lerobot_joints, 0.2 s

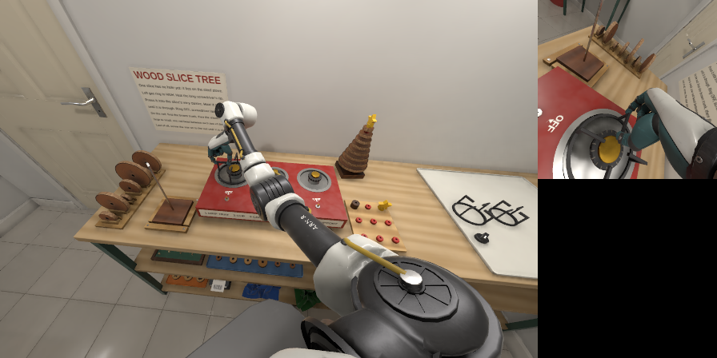R joints 62 10 57 35 -94 -49, 666 -247 131, -2 -2 -100, 64 77 -3, 23, tips 15 21 124, 15 73 125, 7 44 63, -10 42 56, -22 41 51. Torso joints 308. Base. Head -36 41. Camera 93 -52 611, 57 -43 -70, -58 -81 4
{"j1.pos": 62.4, "j2.pos": 10.3, "j3.pos": 56.7, "j4.pos": 34.8, "j5.pos": -93.8, "j6.pos": -48.6, "grip.pos": 24, "thumb_x.pos": 14.7, "thumb_y.pos": 20.7, "thumb_z.pos": 124.5, "index_x.pos": 14.5, "index_y.pos": 73.4, "index_z.pos": 125.3, "middle_x.pos": 6.5, "middle_y.pos": 44.0, "middle_z.pos": 63.0, "ring_x.pos": -9.8, "ring_y.pos": 42.4, "ring_z.pos": 56.2, "little_x.pos": -21.7, "little_y.pos": 41.2, "little_z.pos": 50.9, "t1.pos": 308.4, "forward.pos": 0.0, "left.pos": 0.0, "turn_left.pos": 0.0, "pan.pos": -35.5, "tilt.pos": 41.4}

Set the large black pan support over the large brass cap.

{"j1.pos": 61.8, "j2.pos": 10.3, "j3.pos": 56.6, "j4.pos": 34.7, "j5.pos": -93.2, "j6.pos": -48.9, "grip.pos": 8, "thumb_x.pos": 17.1, "thumb_y.pos": 50.5, "thumb_z.pos": 115.5, "index_x.pos": 18.8, "index_y.pos": 44.6, "index_z.pos": 116.5, "middle_x.pos": 6.5, "middle_y.pos": 44.0, "middle_z.pos": 62.9, "ring_x.pos": -9.9, "ring_y.pos": 41.8, "ring_z.pos": 56.7, "little_x.pos": -21.4, "little_y.pos": 41.2, "little_z.pos": 50.8, "t1.pos": 308.5, "forward.pos": 0.0, "left.pos": 0.0, "turn_left.pos": 0.0, "pan.pos": -35.5, "tilt.pos": 41.4}
